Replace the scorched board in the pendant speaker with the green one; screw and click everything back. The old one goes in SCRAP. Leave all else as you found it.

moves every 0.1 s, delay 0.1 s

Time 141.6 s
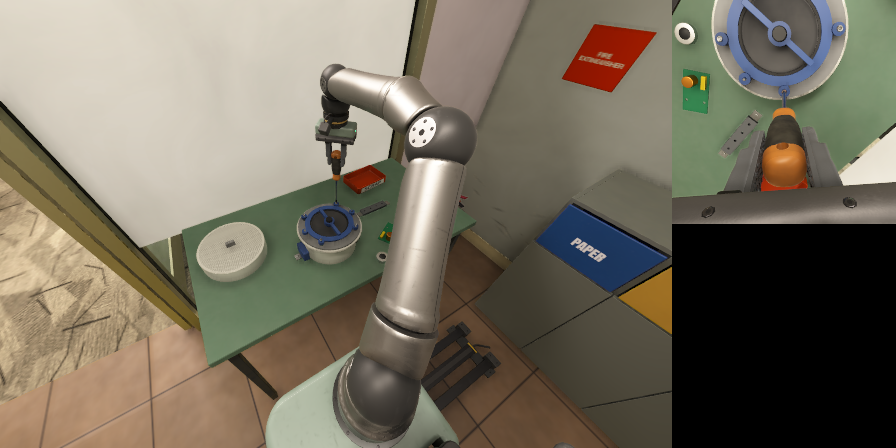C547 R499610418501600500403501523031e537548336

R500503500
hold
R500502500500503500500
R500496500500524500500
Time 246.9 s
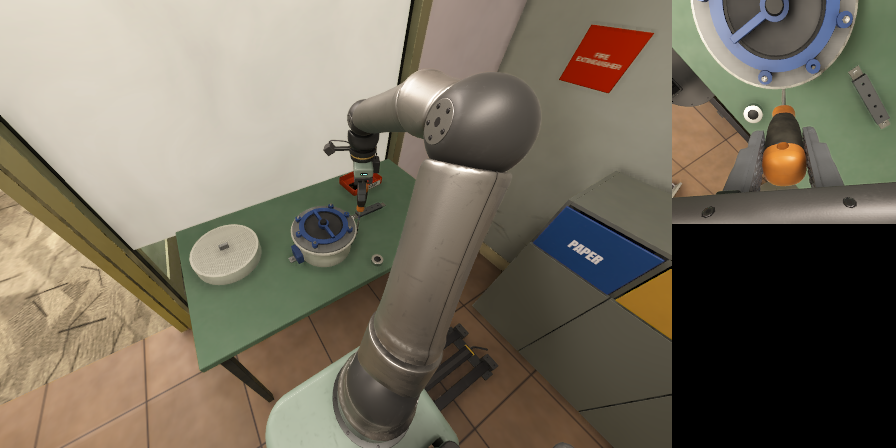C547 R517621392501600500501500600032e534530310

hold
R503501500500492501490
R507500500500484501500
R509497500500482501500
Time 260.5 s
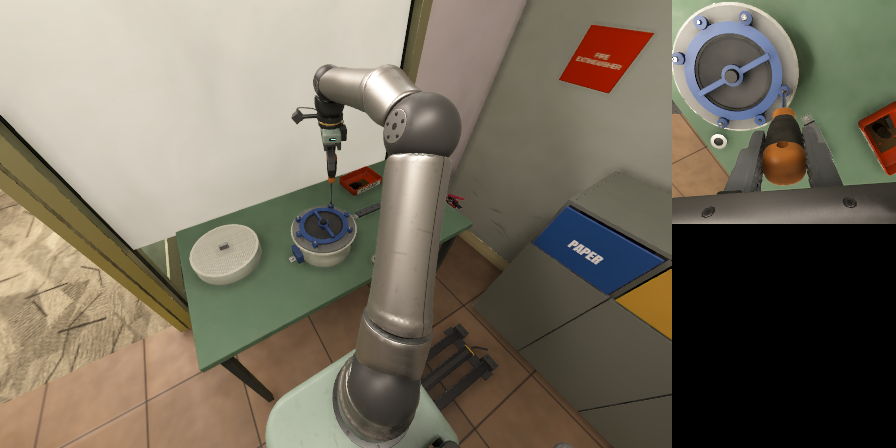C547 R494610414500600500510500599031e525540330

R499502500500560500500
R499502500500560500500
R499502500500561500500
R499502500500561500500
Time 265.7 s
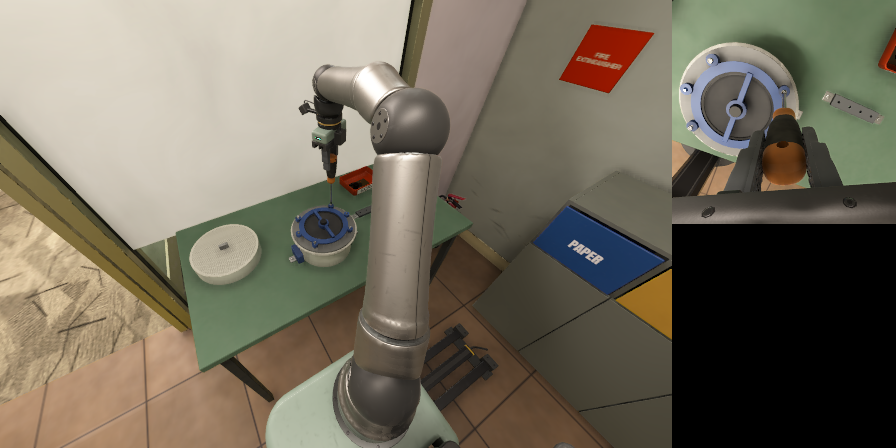C547 R494610414500600500561500579031e522539329

R499502500500560501500e492498498
R499502500500561500500
R499502501500561500500
R499502501500561500500
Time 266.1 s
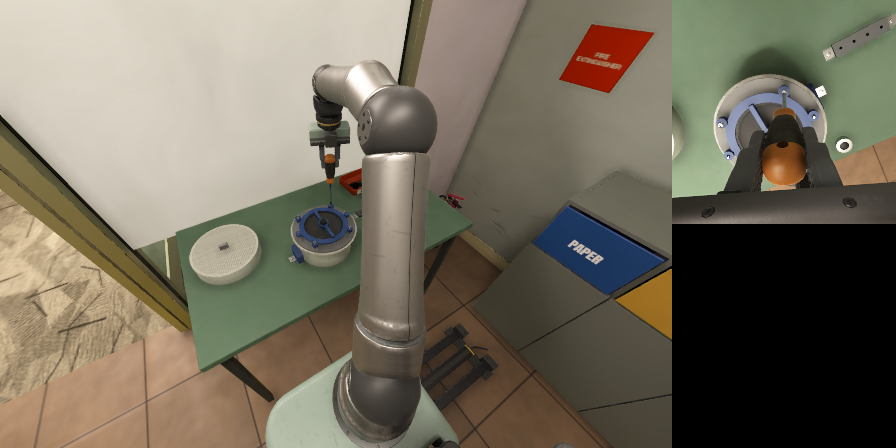C547 R494610414500600500600500490031e516538328

R499502501500560501500
R500502501500560500500
R499502501500561500500
R500502501501561500500
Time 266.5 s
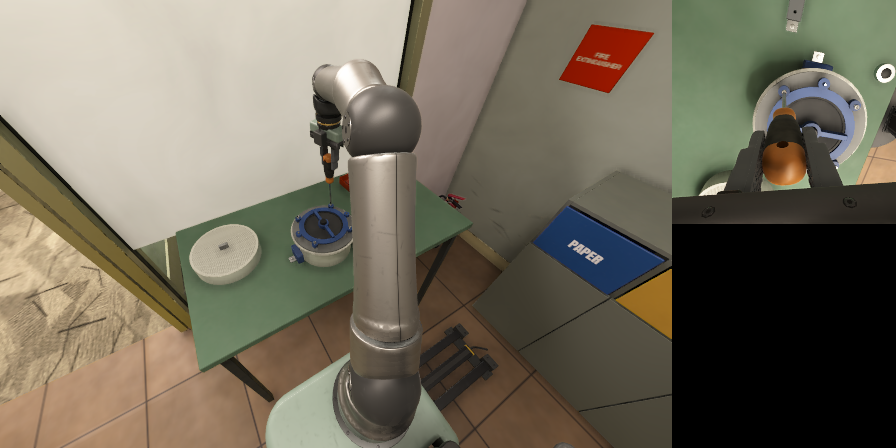C547 R493610415500600500564500423031e512538327

R500502501501560500500
R500502501500560500500e493500499
R500502501500561500500
R501502501501561500500
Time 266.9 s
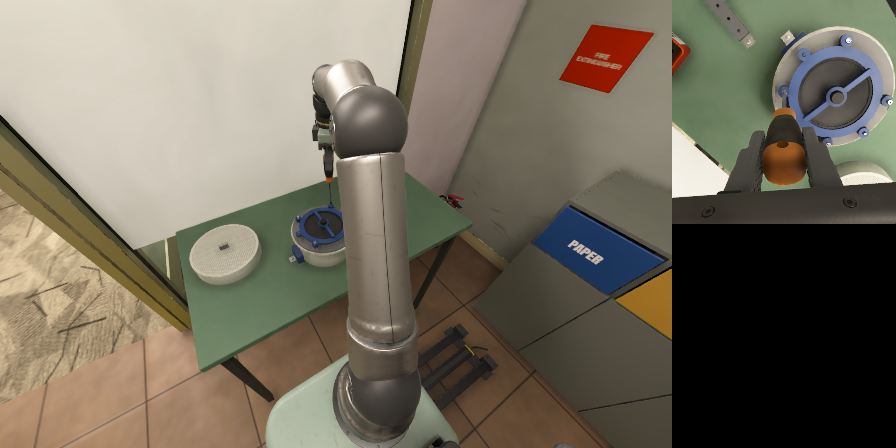C547 R493610415500600500480500402031e508538327

R501502500500560500500
R501502501500557500500
R501502500500536500500
R500502500500513500500
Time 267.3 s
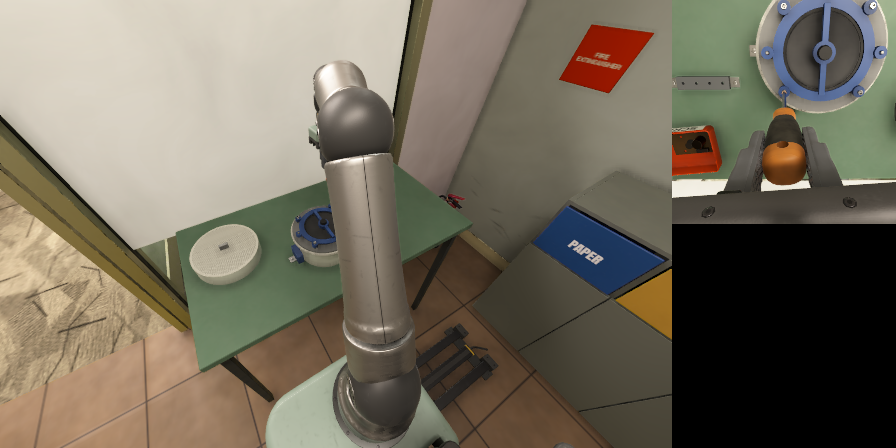C547 R494610415500600500414500449031e504538326

hold
hold
R499496500500476500500
R499491500500451500500
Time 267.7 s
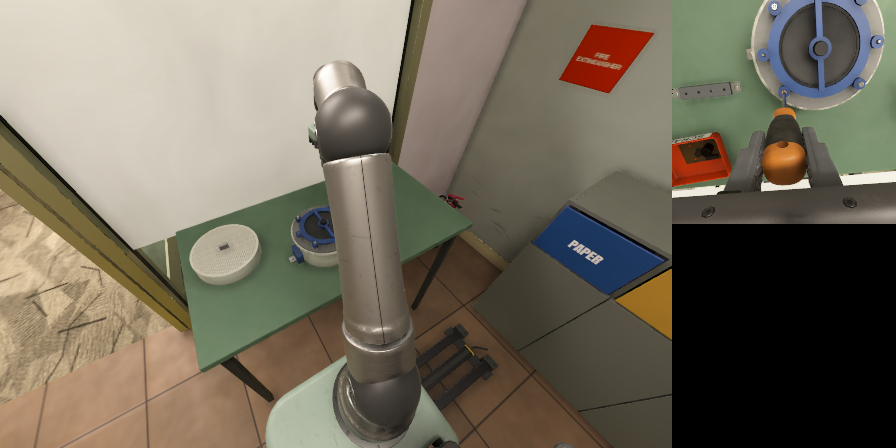C547 R494610415500600500420500440031e504538326

R500492499500443500500
R500499499500442500500
R500503500500441500500e513499501
R499502500500441500500
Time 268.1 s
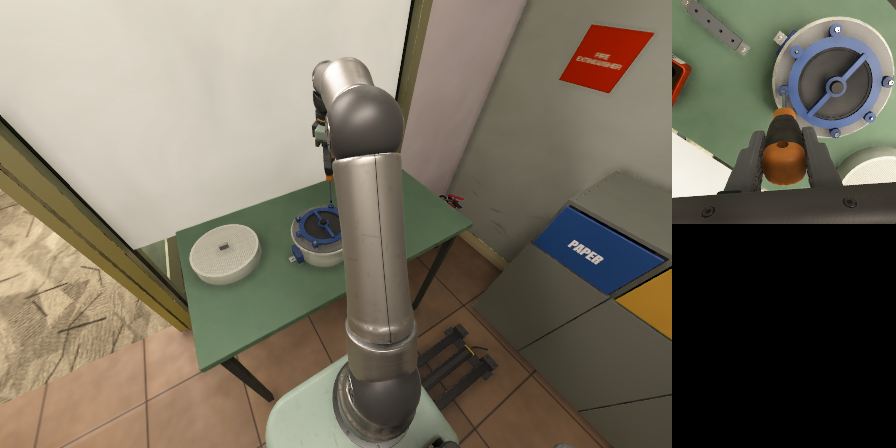C547 R494609415500600500495500400031e508538326

R500501499500441500500
R499501499500441500500
R500500499500441500500
R501500499500441500500
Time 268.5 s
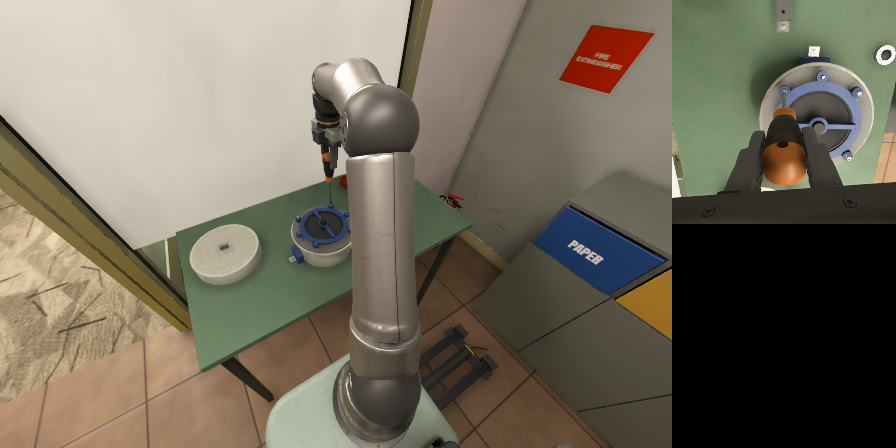C547 R493609414500600500575500434031e512537327

R501500499500442500500
R501500500500442500500e513502503
R500500500499441500500
R501500500500441500500
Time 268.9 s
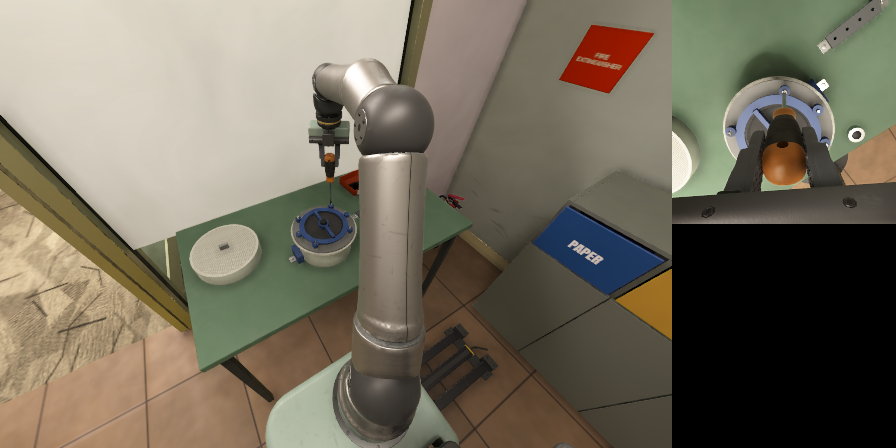C547 R494609414500600500598500517031e517538328

R501500500500441500500
R501499500500441500500
R500500501500441500500
R500500500500441500500e514504504
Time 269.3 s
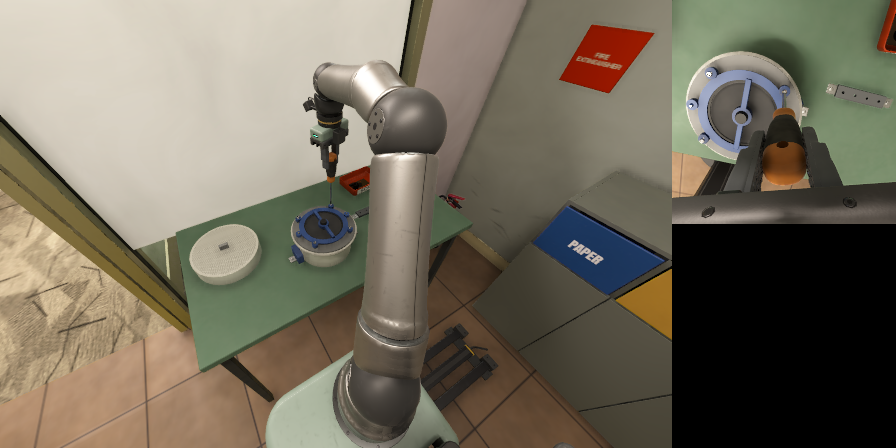C547 R494609414500600500548500588031e522539329

R501500500500441500500
R501501501500441500500
R500503501501441500500
R500505501501450500500
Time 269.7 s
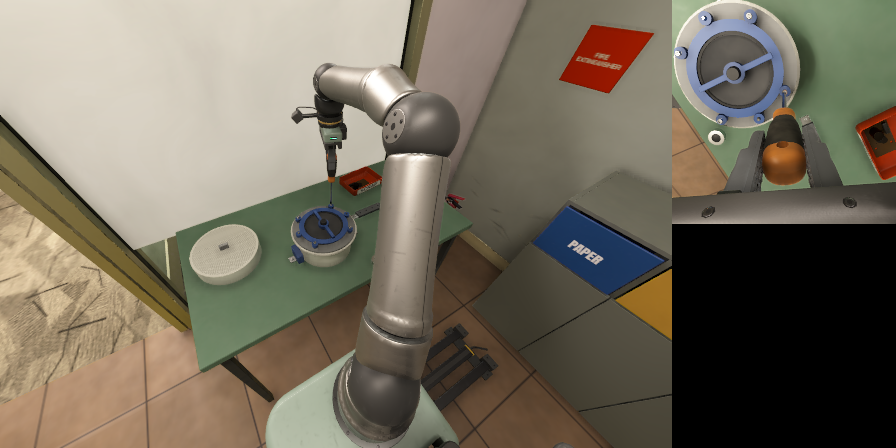C547 R494610415500600500461500592031e528541331

R500504500500491500500
R500502500500535500500
R499502499500555500500e490496496
R499502499500560500500
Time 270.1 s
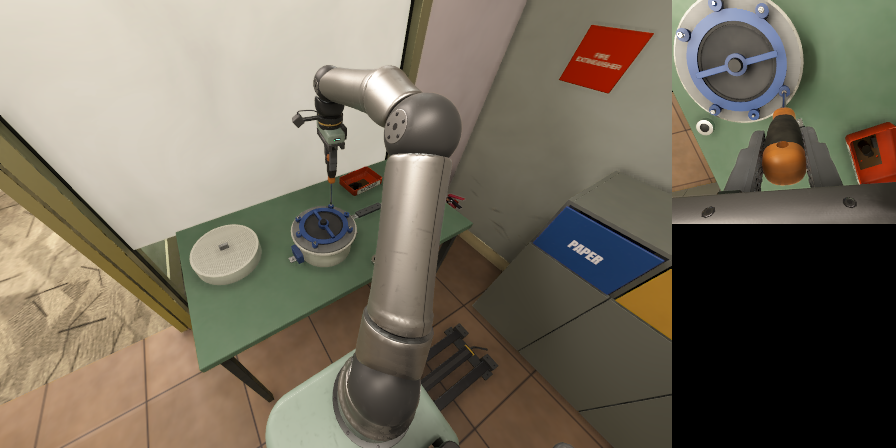C547 R494610415500600500477500597031e527541331

R499502499500560500500
R499502500500560500500
R499502500500560500500
R499502500500561501500
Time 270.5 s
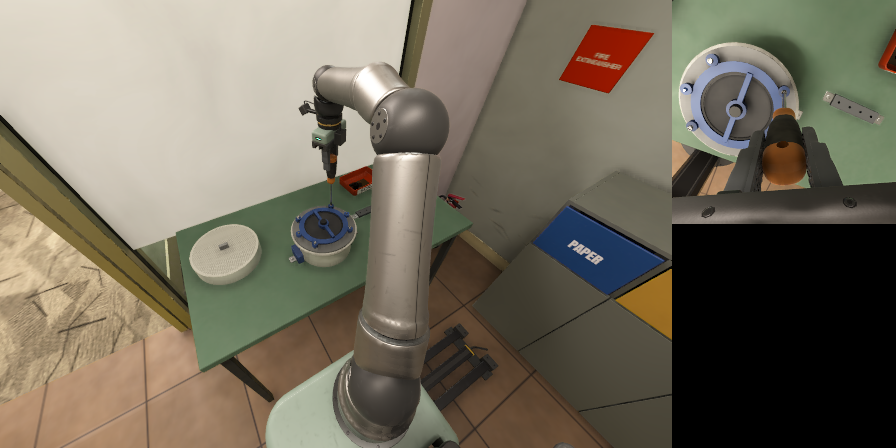C547 R494610414500600500561500579031e522539329

R499502500500561501500
R499502500500560500500
R499502500500560500500e492499498
R499502500500560500500
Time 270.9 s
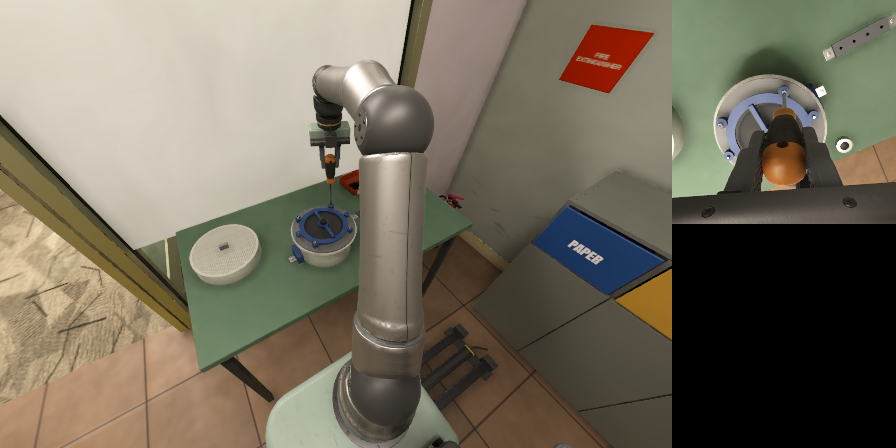C547 R494610414500600500600500490031e516538328

R500502501500560501500
R499502501500560500500
R499502501500561500500
R500502501500561500500
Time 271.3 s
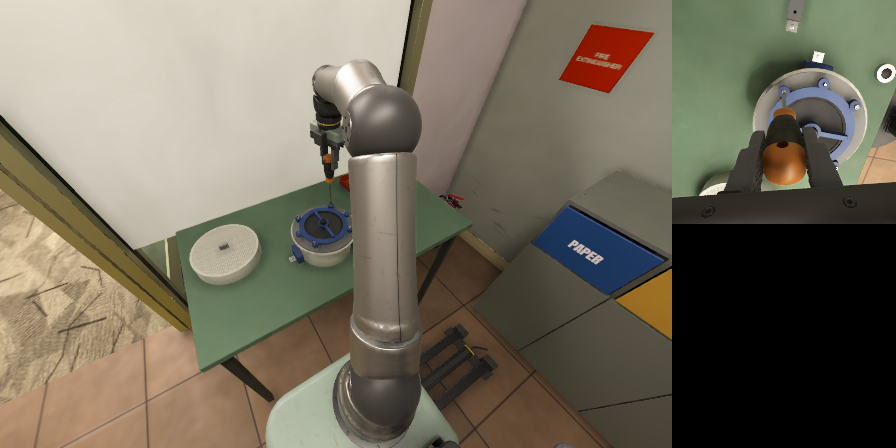C547 R493610415500600500564500423031e512538327

R500502501500560500500
R500502501500560500500
R500502501500560500500
R500502500501560500500e492499498
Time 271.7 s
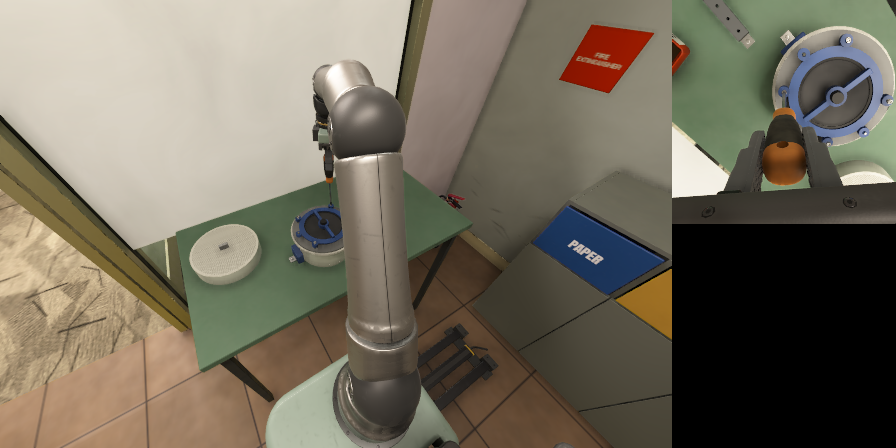C547 R494610415500600500479500402031e507538327

R500502500501561500500
R501502501500556500500
R500502501500536500500
R500502500
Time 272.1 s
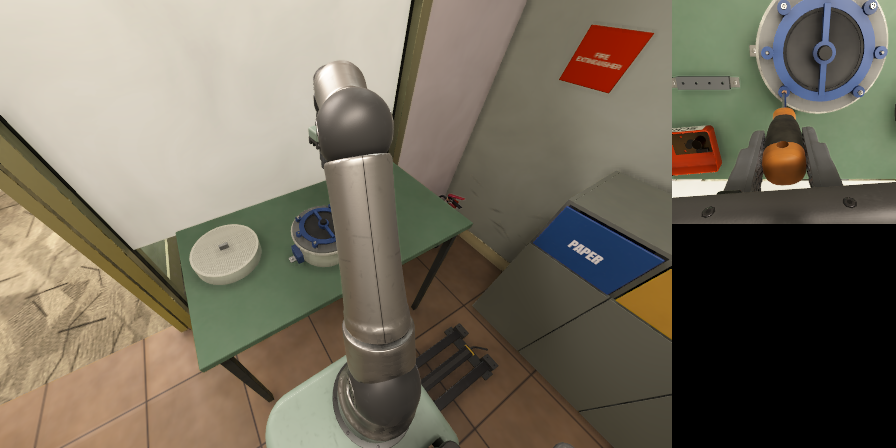C547 R494610415500600500414500448031e504538326

hold
hold
R500496500500476500500
R500491500500451500500
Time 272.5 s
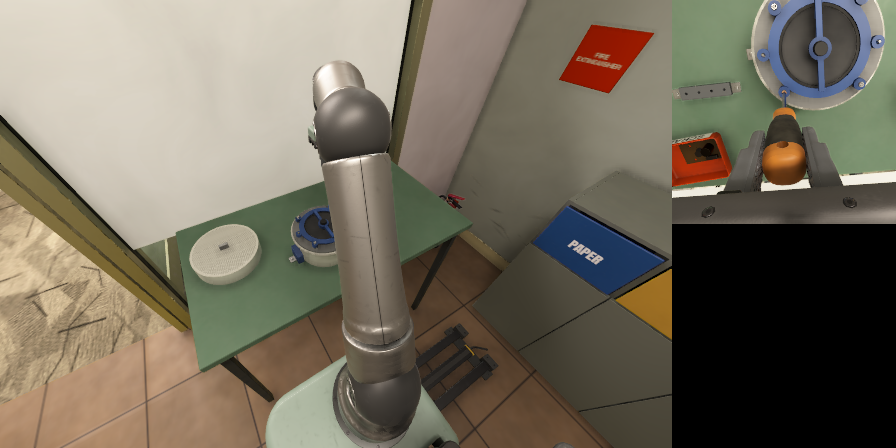C547 R494610415500600500414500448031e503538326

R500492500500443500500
R499499500500442500500
R499503500500441500500
R500502499500441500500
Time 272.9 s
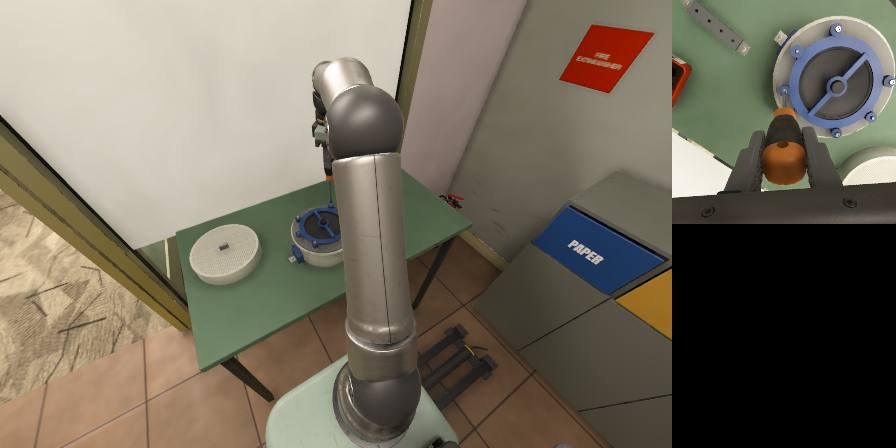C547 R493609415500600500496500400031e507537326

R500501499500441500500e514500502
R500501499500441500500
R501500499500441500500
R500500499500441500500
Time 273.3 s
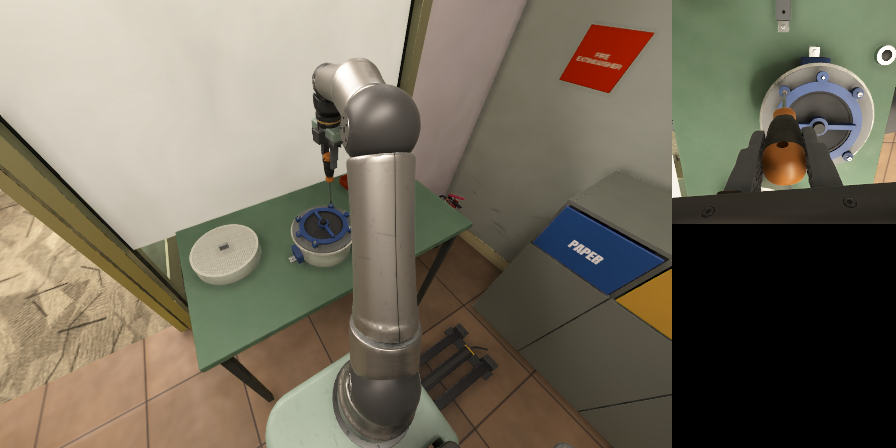C547 R493609414500600500567500426031e512537326

R500500499499441500500
R501500500499442500500
R501500500500442500500
R501500500501441500500
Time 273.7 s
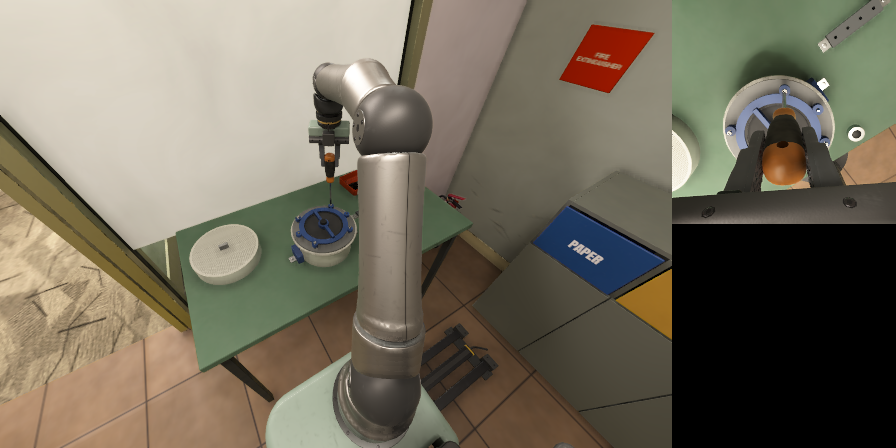C547 R494609414500600500599500517031e517538328

R500500500500441500500e513502503
R500500500500441500500
R501500501500441500500
R500500500500441500500
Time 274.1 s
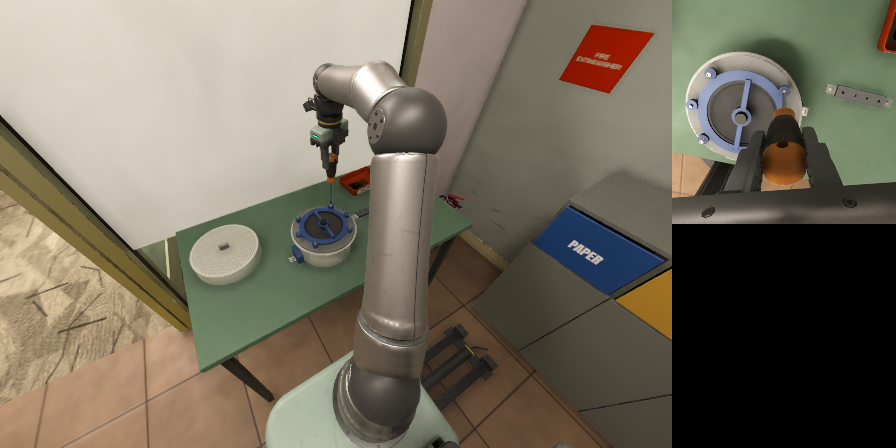C547 R494609414500600500548500588031e522539329

R500500500500441500500
R501500500501441500500
R500503501501441500500e515507505
R500506501500450500500
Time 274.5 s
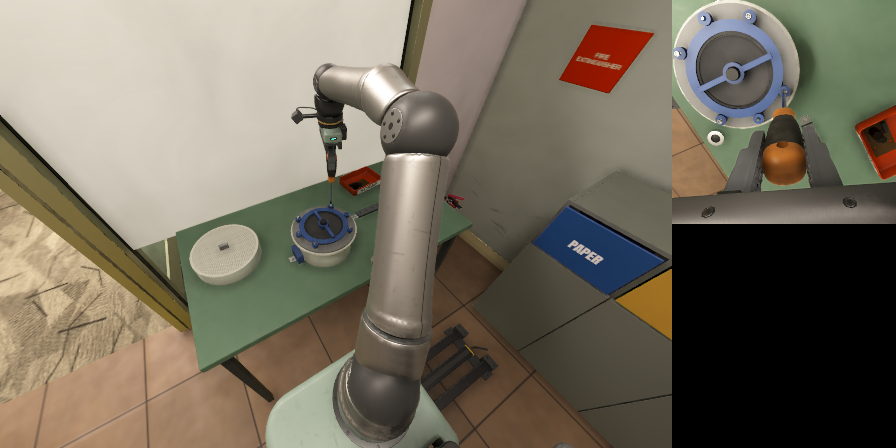C547 R494609414500600500472500596031e526540330

R500504501500491500500
R500502499500535500500
R500502499500555500500
R500502499500559500500
